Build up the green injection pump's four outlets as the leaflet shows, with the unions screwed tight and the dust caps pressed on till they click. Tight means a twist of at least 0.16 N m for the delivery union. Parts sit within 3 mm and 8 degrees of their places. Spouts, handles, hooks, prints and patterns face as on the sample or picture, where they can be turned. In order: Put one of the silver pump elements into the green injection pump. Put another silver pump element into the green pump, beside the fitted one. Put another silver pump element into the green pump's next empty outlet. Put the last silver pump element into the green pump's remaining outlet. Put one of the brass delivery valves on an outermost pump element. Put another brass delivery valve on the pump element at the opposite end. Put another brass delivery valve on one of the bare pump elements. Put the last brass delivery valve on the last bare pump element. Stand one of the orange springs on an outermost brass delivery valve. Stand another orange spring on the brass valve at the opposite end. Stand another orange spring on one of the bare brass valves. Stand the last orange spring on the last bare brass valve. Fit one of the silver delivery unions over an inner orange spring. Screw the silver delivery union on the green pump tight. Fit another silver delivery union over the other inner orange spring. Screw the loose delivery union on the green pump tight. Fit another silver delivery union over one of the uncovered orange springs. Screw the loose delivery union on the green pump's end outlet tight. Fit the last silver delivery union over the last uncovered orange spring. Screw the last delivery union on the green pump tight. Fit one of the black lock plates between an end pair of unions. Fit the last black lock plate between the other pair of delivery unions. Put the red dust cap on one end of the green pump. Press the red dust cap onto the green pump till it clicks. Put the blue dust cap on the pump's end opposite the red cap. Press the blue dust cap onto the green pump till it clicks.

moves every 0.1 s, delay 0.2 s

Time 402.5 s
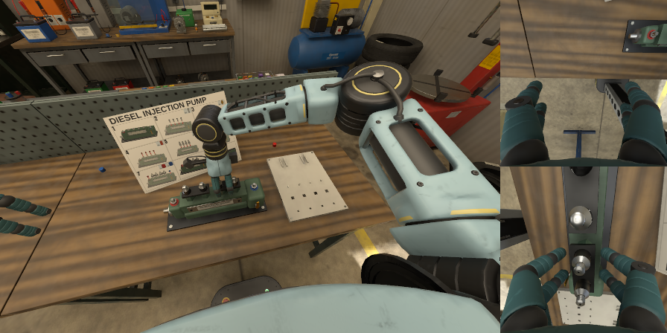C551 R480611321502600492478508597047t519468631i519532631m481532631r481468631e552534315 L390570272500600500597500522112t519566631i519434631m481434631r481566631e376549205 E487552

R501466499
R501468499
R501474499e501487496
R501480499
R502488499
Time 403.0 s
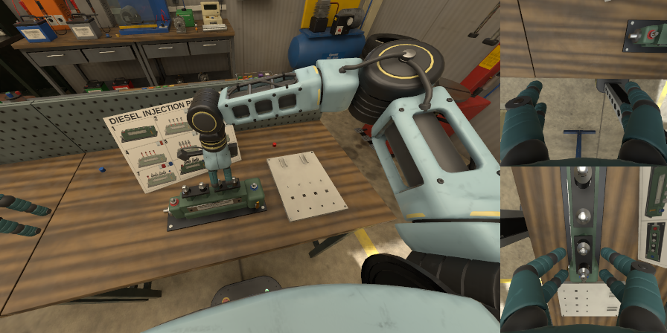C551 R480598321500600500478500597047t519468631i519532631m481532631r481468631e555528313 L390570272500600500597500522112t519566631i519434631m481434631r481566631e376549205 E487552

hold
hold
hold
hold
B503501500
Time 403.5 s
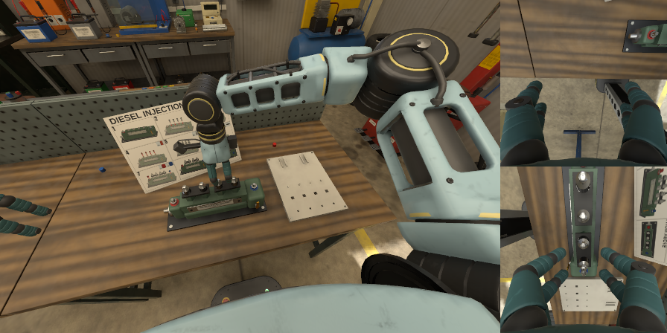C551 R480594321500600500478500598047t519468631i519532631m481532631r481468631e555526313 L390571272500600500597500522112t519566631i519434631m481434631r481566631e376549205 E487552

B513504500
B526508500
B537512500
B543514500
B544514500
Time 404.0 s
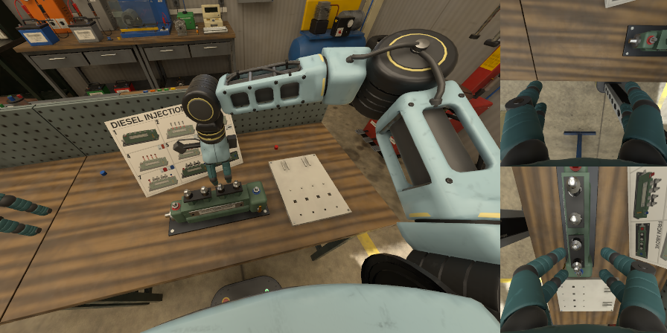C551 R479594322500600500478500598047t519468631i519532631m481532631r481468631e554526315 L389570273500600500597500522112t519566631i519434631m481434631r481566631e375550207 E487552

B539512500
B530509500
B517506500
hold
hold
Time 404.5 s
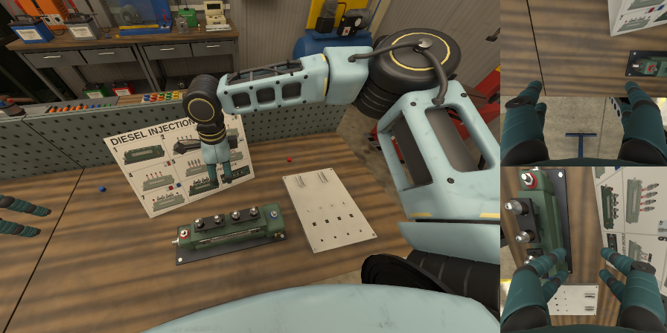C552 R480595320500600499478501598047t519468631i519532631m481532631r481468631e557525310 L390571271500600499597500522112t519566631i519434631m481434631r481566631e377549203 E487552

hold
hold
hold
hold
hold
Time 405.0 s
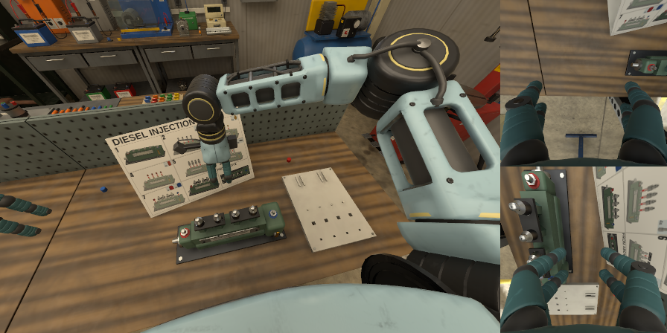C551 R480594321500600500478500598047t519468631i519532631m481532631r481468631e555526313 L390571272500600500597500522112t519566631i519434631m481434631r481566631e376549206 E487552

hold
hold
hold
hold
R508503506500497500500
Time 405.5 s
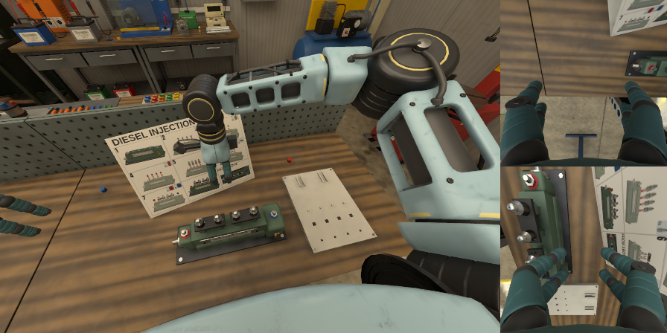C551 R480594321500600500478500598047t519468631i519532631m481532631r481468631e555526313 L390570272500600500597500522112t519566631i519434631m481434631r481566631e376550205 E487552

R515505511500492500500t500501500i500499500m500499500r500501500
R526509519500487500500t500504499i500494499m500494499r500506499
R534513526500483500500t500501500i500499500m500500501r500501500
R541516533500479500500t500504499i500494499m500495499r500505499
R544518537500477500500t500500501i500500501m500500501r500500501e531512500
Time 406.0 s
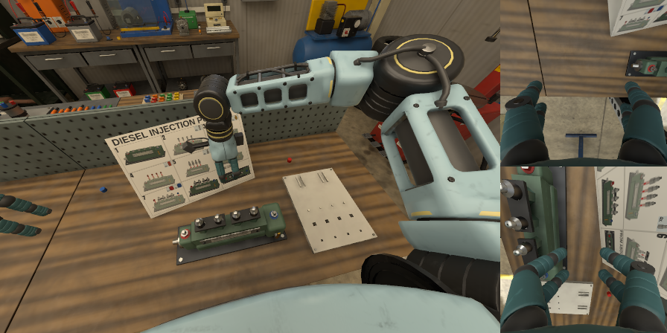C551 R486597327500600500466500594042t519470631i519529631m481529630r481471631e561529314 L390571272500600500597500522112t519566631i519434631m481434631r481566631e376549205 E487552

R546519539501476500500t500503500i500495500m500495500r500505500
R546519538501475500500t500499500i500500501m500501500r500499500
R547519538501475500500t500504499i500494499m500495499r500505499
R547519538500475500500t500501500i500499500m500499500r500501500
R547520539500475500500t500504500i500494499m500494500r500506500
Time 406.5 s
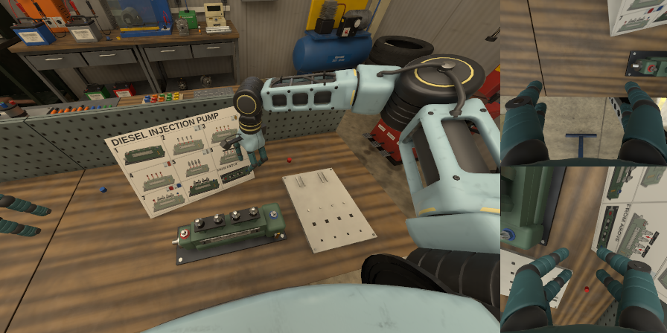C551 R504605343499600500436500577038t519472631i519526631m481527631r481473631e574535313 L390570272500600500597500522112t519566631i519434631m481434631r481566631e376550205 E487552

R546520538501475500500t500501501i500501501m500500501r500500501e517513497
R546519538501475500500t500502500i500497500m500496500r500504500
R545519537501475499500t500500501i500501500m500499500r500500501
R544520536501475499500t500501500i500501500m500501500r500499500
R543521535501476500500i500500499m500499500r500500499
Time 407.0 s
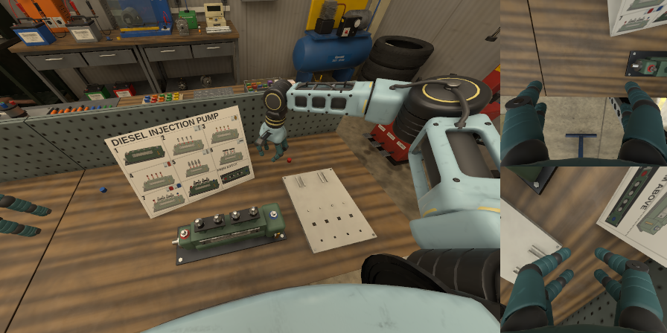C551 R523613359499600499413500550031t519475631i519523631m481523631r481477631e581541312 L390571272500600500597500522112t519566631i519434631m481434631r481566631e376550205 E487552

R541522533501477500500t500501500i500501500m500501500r500499500
R538523531501479500500t500501500i500499500m500499500r500501500
R535525528501480500500t500504499i500495499m500495499r500506499
R531527525501482500500t500501500i500501500m500500501r500500501
R525529520501485500500i500500501r500499500e487517505
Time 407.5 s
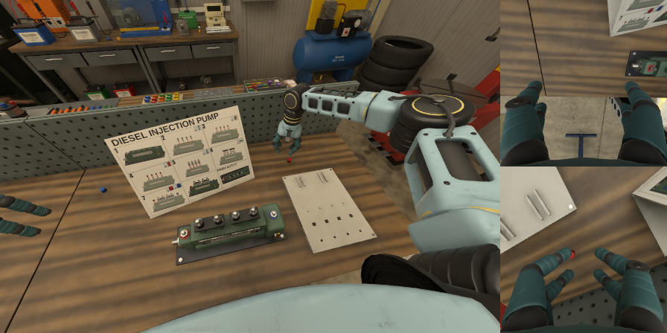C551 R539623373499600499402500520029t519477631i519522631m481522631r481478631e582548312 L390571272500600500597500522112t519566631i519434631m481434631r481566631e376550205 E487552

R519529515501489499500m500502501e486517504
R511526509r500499500e487515503
R505521504e490510501
R501513500501499500500e494507501
hold
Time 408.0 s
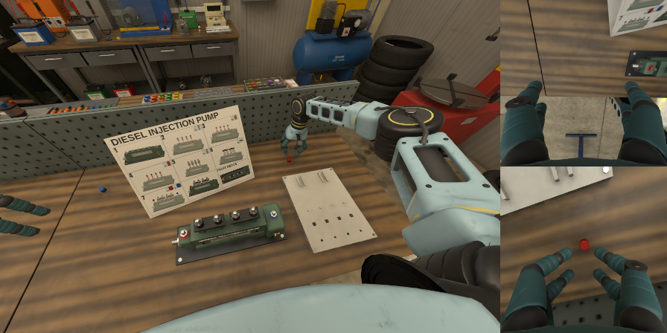C551 R547634379500600499400500505029t519477631i519522631m481523632r481477631e577555313 L390570272500600500597500522112t519566631i519434631m481434631r481566631e376550205 E487552

R501502499
R501500499
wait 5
R500499499
hold
hold
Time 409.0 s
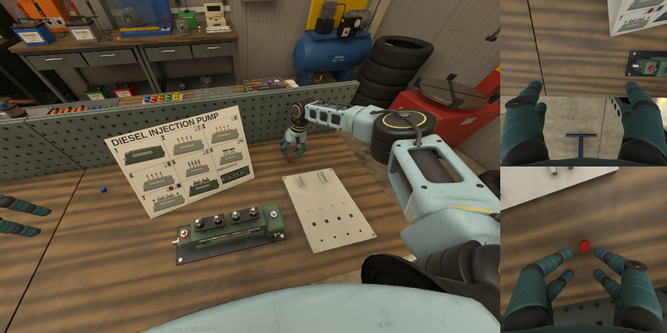C551 R547636379500600500400500505029t519477631i519522632m481523632r481477631e577556313 L390571272500600500597500522112t519566631i519434631m481434631r481566631e376550205 E487552

R499506499
R498513500
R498517500
R499516500t500505500i500494500m500494500r500506500
R500512499r500510500
R500507499t500505500i500494500m500494500r500505500
Rt500505500i500494500m500494500r500505500
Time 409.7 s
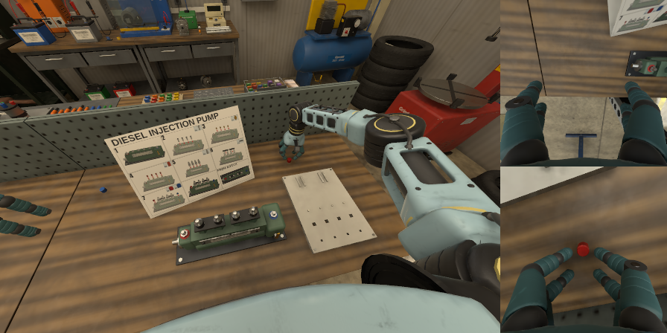C551 R546641380500600500400500505025t519479631i519520632m481520632r481480631e574559314 L390571272500600500597500522112t519566631i519434631m481434631r481566631e376550205 E487552

Rt500503500i500498499m500498499r500501500
Rt500503499i500494498m500494498r500506499
Rt500506497i500489495m500490496r500510496
Ri500489496
Rt500507498i500489496m500493497r500507497
